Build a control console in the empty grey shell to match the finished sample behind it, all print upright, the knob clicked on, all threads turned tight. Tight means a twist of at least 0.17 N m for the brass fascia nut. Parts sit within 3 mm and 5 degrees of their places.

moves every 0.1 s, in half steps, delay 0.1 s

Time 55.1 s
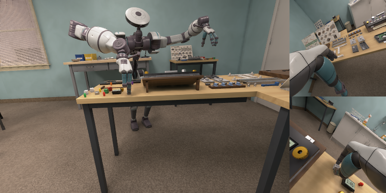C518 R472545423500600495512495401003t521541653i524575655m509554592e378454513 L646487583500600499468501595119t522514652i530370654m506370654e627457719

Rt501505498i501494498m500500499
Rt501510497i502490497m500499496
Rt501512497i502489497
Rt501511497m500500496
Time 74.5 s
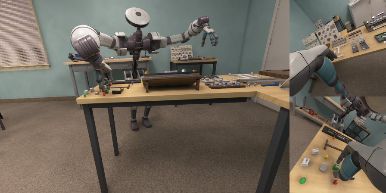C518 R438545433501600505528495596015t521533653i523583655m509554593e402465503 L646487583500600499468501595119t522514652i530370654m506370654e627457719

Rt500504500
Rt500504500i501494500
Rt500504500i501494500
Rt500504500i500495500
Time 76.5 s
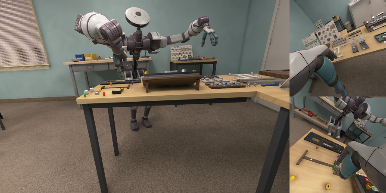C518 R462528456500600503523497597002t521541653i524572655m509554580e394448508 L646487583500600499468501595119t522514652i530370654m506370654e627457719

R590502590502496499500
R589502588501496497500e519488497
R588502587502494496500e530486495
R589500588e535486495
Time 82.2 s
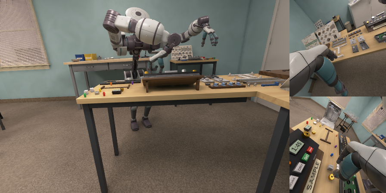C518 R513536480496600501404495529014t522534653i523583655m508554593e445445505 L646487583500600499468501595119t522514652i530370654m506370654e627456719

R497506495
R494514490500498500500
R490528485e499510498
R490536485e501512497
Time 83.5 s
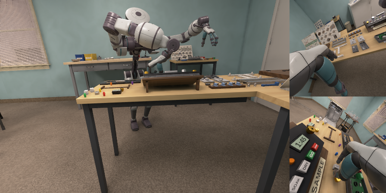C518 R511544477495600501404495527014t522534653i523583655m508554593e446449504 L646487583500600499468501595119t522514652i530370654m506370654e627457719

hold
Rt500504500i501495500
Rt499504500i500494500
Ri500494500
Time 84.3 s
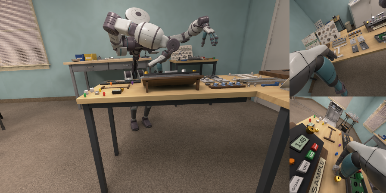C518 R511544477496600501404495527004t521539654i524572656m508554593e446449504 L646487583500600499468501595119t522514652i530370654m506370654e627457719

R500500500t502512496i502489496
R500488500t501512496i502488496m500500496
R500474500500498500500t501512497m500500496
R502452503500482500500m500500496
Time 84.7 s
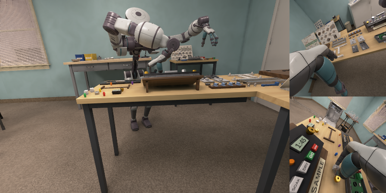C518 R511543477495600501404495527002t521540653i525571655m508553589e445449504 L646487583500600500468501595119t522514652i530370654m506370654e627457719

R508436509500462500500m500500496
R524436530498438501500
R541448550498418501500m500500496e506436520
R551470562498406501500e506442520
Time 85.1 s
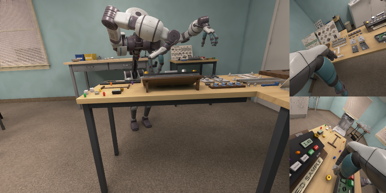C518 R515530481495600499400495491002t521540653i524571655m509554584e444439507 L646487583500600500468501595119t522514652i530370654m506370654e627457719

R555488565500404500500m500500497e505458516
R554502567500404500500m500501498e501466513
R556502566500404500500e496468512
R556514571502404499500t502512497m500502498e493482507
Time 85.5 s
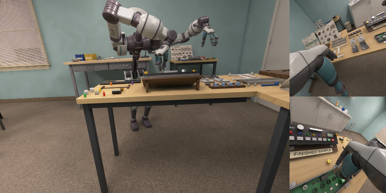C518 R527528495496600496432495427002t521540653i524571655m509554580e445429510 L646487583500600499468501595119t522514652i530370654m506370654e627457719

R555524569501410497500e491494501
R540542548501434497500
R520552525501460497500
R507544507
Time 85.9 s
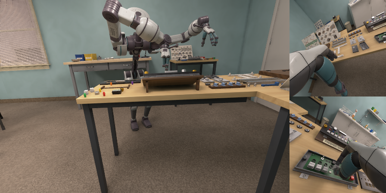C518 R537534507498600495482494402003t521540653i524571655m509556578e445427511 L646487583500600499468501595119t522514652i530370654m506370654e627456719

R502522499501496497500
R500508500
R498502501502500499500
hold
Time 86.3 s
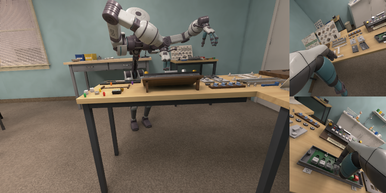C518 R538538508499600495487495401003t521540653i524571655m509556578e445430510 L646487583500600499468501595119t522514652i530370654m506370654e627456719

hold
R500502500
hold
R500502500
R502508499499502498500e499516494
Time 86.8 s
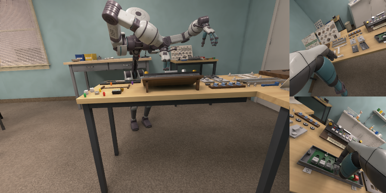C518 R538538508500600495487495401003t521540653i524571655m509556578e445431510 L646487583500600499468501595119t522514652i530370654m506370654e627456719

R502514499501504497500e499526491
R502514499e495532489
R502510499e493532488
R498508501e499520494
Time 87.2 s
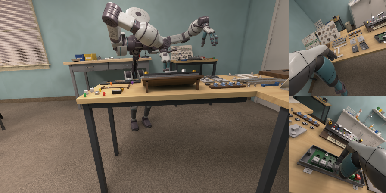C518 R538540507501600496485496401003t521540653i524571655m509556578e444435508 L646487583500600499468501595119t522514652i530370654m506370654e627457719

Re499506498
hold
hold
hold
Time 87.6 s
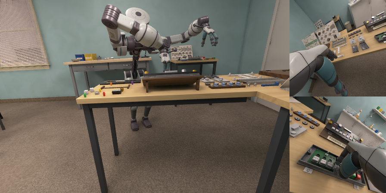C518 R538541508501600496485496401002t522541653i524572655m509556578e443438507 L646487583500600499468501595119t522514652i530370654m506370654e627457719

hold
Rt501506498i501494498
Rt499500500i500499500
Rt500499500i500501500
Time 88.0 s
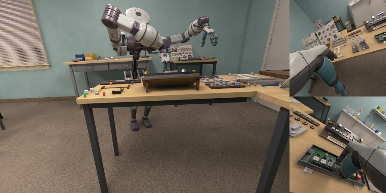C518 R538541508501600496485496401003t522541653i524573655m509556578e443438507 L646487583500600499468501595119t522514652i530370654m506370654e627457719

R500502500
Rt500498500i500500499
Rt500497500
Rt500493500i500504499m500500501
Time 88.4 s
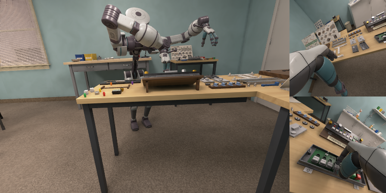C518 R538541508501600496485496401004t522541653i524575655m509556578e443438507 L646487583500600499468501595119t522514652i530370654m506370654e627457719

Rt500489500i499509499m500500502
Rt500487501i499510500m500498508
Rt499487501i499505500m500499506
R501494502t499487502m500498509
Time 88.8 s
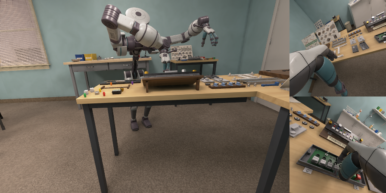C518 R538541507501600496485496401011t522538652i523584654m509555583e443438507 L646487583500600499468501595119t522514652i530370654m506370654e627457719

R501482502t499487502i500498500m500500506
R489468497500506500500t500495501m500500506
R470456486500516500500t500505500
R443460470500528500500t500508500m500500502
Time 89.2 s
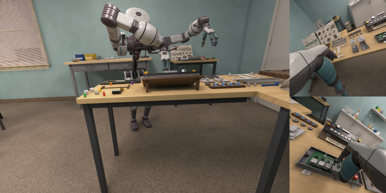C518 R536536507501600496482496402022t521526653i523583654m509554591e442436507 L646487583500600499468501595119t522514652i530370654m506370654e627457719

R416478453501540502500
R398494443501550502500m500500501e437496497
R392500440501556502500e437504497
R390500442501564502500e440508498
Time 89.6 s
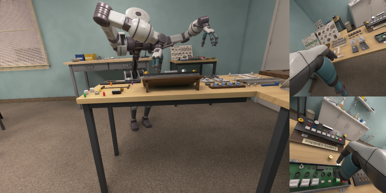C518 R517532497500600496452496413014t521533653i523582654m509554592e430433507 L646487583500600499468501595119t522514652i530370654m506370654e627457719

R390502442501570502500e442512498
R389500440499572503500e448514500
R389502440499576503500e445520499
R389500440501578502500e442520501
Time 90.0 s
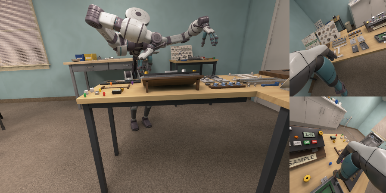C518 R493532484498600497414497448014t521533653i523582654m509554593e416436507 L646487583500600499468501595119t522514652i530370654m506370654e627457719

R388502438502578503500e444522502
R388502438502580503500e447526502
R389502440501580502500e444528505
R389502440501576502500e443526507
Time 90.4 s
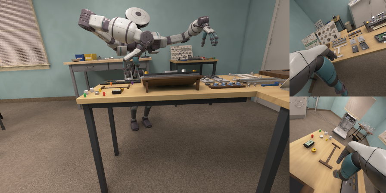C518 R469532472497600500400497505014t521533653i523582654m509554593e402441508 L646487583500600499468501595119t522514652i530370654m506370654e627457719

R389500440501572502500e450522508
R390502442501570502500e451522509
R390502442501566502500e454522510
R390502442501558502500e462522507
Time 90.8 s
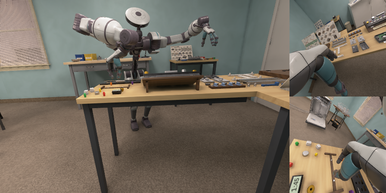C518 R448532461497600502414497551014t521533653i523582654m509554593e390446510 L646487583500600499468501595119t522514652i530370654m506370654e627457719

R390500442501552502500
R402506449501544502500
R418512457498532501500
R449514471498518501500
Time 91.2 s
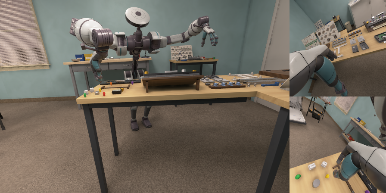C518 R422533448498600505444495583014t521533653i523582654m509554593e382452511 L646487583500600499468501595119t522514652i530370654m506370654e627456719

R475516487
R495512496
hold
hold
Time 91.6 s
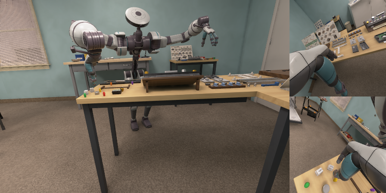C518 R417536445498600505449495586014t521533653i523582654m509554593e381455511 L646487583500600499468501595119t522514652i530370654m506370654e627456719

hold
R494508499
R489516497498500501500
R485528498
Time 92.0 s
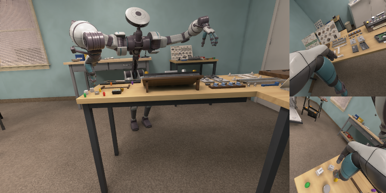C518 R416537445498600504448495586014t521533653i523582654m509554593e381455511 L646487583500600499468501595119t522514652i530370654m506370654e627456719

R485536498498498501500e499508498
R489530497
R497518499
hold
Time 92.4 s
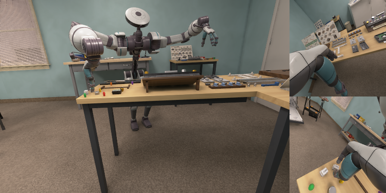C518 R413543444497600504448495585014t521533653i523582654m509554593e381457511 L646487583500600500468501595119t522514652i530370654m506370654e627457719

hold
hold
Rt500504500i500498500
Rt500505500i500496501
Rt500505500
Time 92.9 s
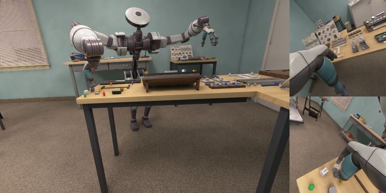C518 R413544445497600503448496585014t521534653i523582655m509554593e381457511 L646487583500600499468501595119t522514652i530370654m506370654e627457719

Rt500505500i500495500
Rt500505500i501493500
Rt500505500i501493500
Rt500505500i501494500
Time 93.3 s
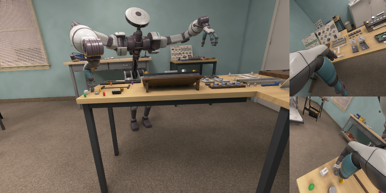C518 R413544445497600503448496585004t521541653i524576655m509554593e381457511 L646487583500600499468501595119t522514652i530370654m506370654e627457719

Rt500503499i500496499
R500502500t501508497i501492497m500500497
Rt501512496i502488495m500499496
R500494500
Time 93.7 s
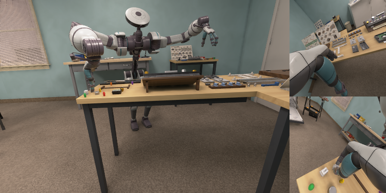C518 R413544445497600503448496585002t521542654i524574656m509554592e381457511 L646487583500600499468501595119t522514652i530370654m506370654e627457719

R500480500t501513496i502487496m500500496
R503460501500496500500m500500496
R505442504500488500500m500500496
R526434515500476500500m500500496
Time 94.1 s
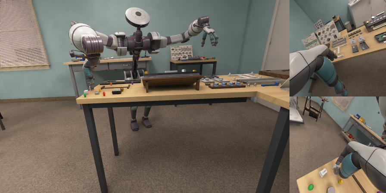C518 R413540445497600503447496585001t521542653i524573655m509554587e380455512 L646487583500600500468501595119t522514652i530370654m506370654e627457719

R558440532500464500500
R586460547501456502500m500500496e515462502
R601484555501450502500e527464497
R606498559501442502500m500501497e533472493
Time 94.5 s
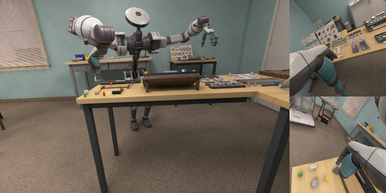C518 R425528451497600502427496569001t521542653i524573655m509554583e380447513 L646487583500600499468501595119t522514652i530370654m506370654e627457719

R607500561502438499500e535478492
R607500561502434499500e540478492
R607500561502432499500m500501498e544476491
R607500561500430500500e549478491
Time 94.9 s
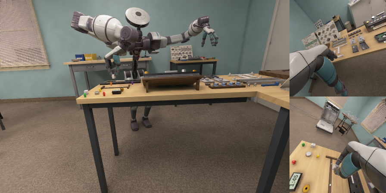C518 R448528463495600501404495528001t521542653i524573655m509555580e388442512 L646487583500600500468500595119t522514652i530370654m506370654e627457719

R608500560500428500500e550476492
R607500561502428499500e550482492
R607500561502428499500e551480494
R606500559501428497500e552480496
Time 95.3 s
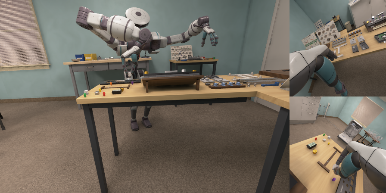C518 R472528476495600498404495474002t521542653i524573655m509556578e399437510 L646487583500600500468500595119t522514652i530370654m506370654e627457719

R606500559501428497500e550482497
R607500561501432497500e553484498
R607500561501436497500e556486498
R607498558501438497500
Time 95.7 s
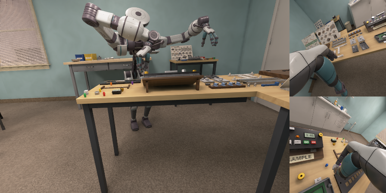C518 R492528487496600497426495433002t521542653i524573655m509556578e412432509 L646487583500600500468500595119t522514652i530370654m506370654e627457719

R607500558501442497500
R604508557501448497500
R600518553501456497500e567504498
R578532541501466497500e557512497
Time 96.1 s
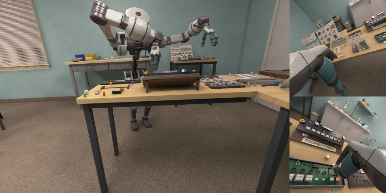C518 R516528500498600496464495407002t521543653i524573655m509556578e426431508 L646487583500600500468500595119t522514652i530370654m506370654e627457719

R543546523501478497500e533524493
R516546507501488497500t503512497
R503530498
R498514497
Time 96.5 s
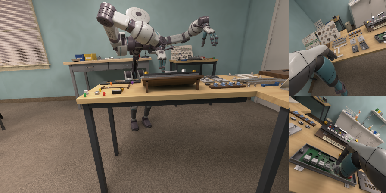C518 R530536508499600495487495401002t521542653i524573655m509556578e436435507 L646487583500600499468501595119t522514652i530370654m506370654e627457719

hold
hold
R500500500
hold
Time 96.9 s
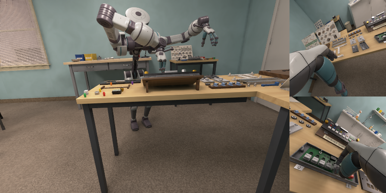C518 R530538508500600496487496401002t522542653i524573655m509556578e435436507 L646487583500600499468501595119t522514652i530370654m506370654e627457719

hold
R500508500
R500514500502500499500
R500516500
R500512500
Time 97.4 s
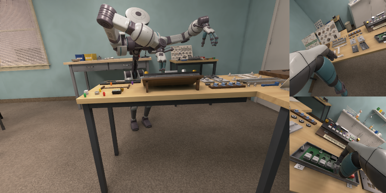C518 R530540508500600496487496401002t522542653i524573655m509556578e435437506 L646487583500600499468501595119t522514652i530370654m506370654e627457719

hold
hold
R500502500
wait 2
Rt501506498i501494498
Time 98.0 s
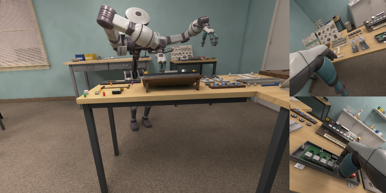C518 R530541508500600496487496401002t522542653i524573655m509556578e436438506 L646487583500600499468501595119t522514652i530370654m506370654e627457719

Rt500499500i500499500
Ri500501500
Rt500499500
Rt500498500i500500499
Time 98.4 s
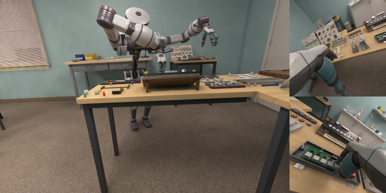C518 R530541508500600496487496401003t522542653i524575656m509556578e435438506 L646487583500600499468501595119t522514652i530370654m506370654e627457719

Ri500500499
Rt500493500i499504499m500500501
Rt500489500i499508499m500500502
Rt499488501i499508500m500499508
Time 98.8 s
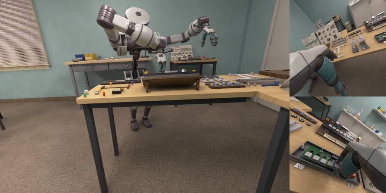C518 R530541508500600496487496401005t522541652i523578655m509556579e436438506 L646487583500600499468501595119t522514652i530370654m506370654e627457719

Rt499487501i499504500m500497508
R501494502t499487502m500498509
R499482503t498487502i500499500m500498505
R490468495500502500500t499494501m500500503
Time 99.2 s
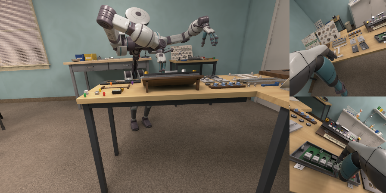C518 R530540508500600496487496401018t522530653i523584654m509553588e435438506 L646487583500600500468501595119t522514652i530370654m506370654e627457719

R469456481500510500500t500504500i500499500m500501503
R442460463500518500500t500507499
R415478447500524500500e423486506
R399494436500530500500t500503500m500501502e416496506
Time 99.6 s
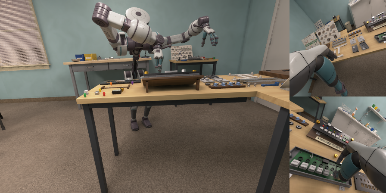C518 R521532502500600496477496403016t521532653i523583655m509553591e427434507 L646487583500600499468501595119t522514652i530370654m506370654e627457719

R394498432500534500500e417504507
R394500432499538503500e422508507
R394502432499542503500e430508509
R394500432499544503500e434506511
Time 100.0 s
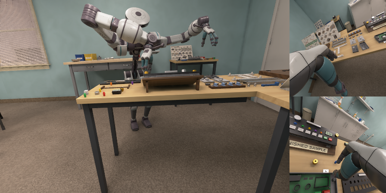C518 R498532488499600496453496412015t521534653i523583655m509554593e408434509 L646487583500600499468501595119t522514652i530370654m506370654e627457719

R394502432501546502500e436510512
R394500432499548503500e444510512
R393500431499548503500e446512512
R394500432499548503500e448518511
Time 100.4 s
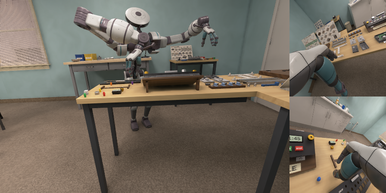C518 R474532474498600498425497434015t521534653i523583655m509554593e394436511 L646487583500600499468501595119t522514652i530370654m506370654e627457719

R394500432499548503500e451516512
R393502431499546503500e460514511
R393500431499544503500e463512512
R394500432498542501500e466518510
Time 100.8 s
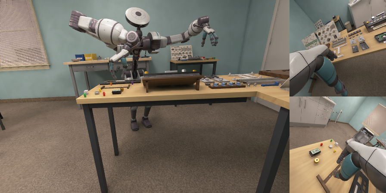C518 R450533459497600499407496464014t521534653i523583655m509554593e383440514 L646487583500600499468501595119t522514652i530370654m506370654e627457719

R394500432498540501500e472516508
R394502432499536503500e475512509
R395500434499532503500
R403504440498526501500
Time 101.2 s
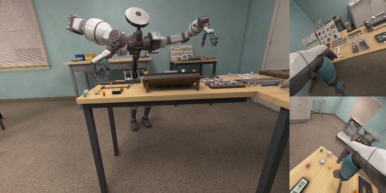C518 R427533445496600500400496492014t521534653i523583655m509554593e375443516 L646487583500600499468501595119t522514652i530370654m506370654e627457719

R421512450498520501500
R447514465497512502500
R477516482
R495512496
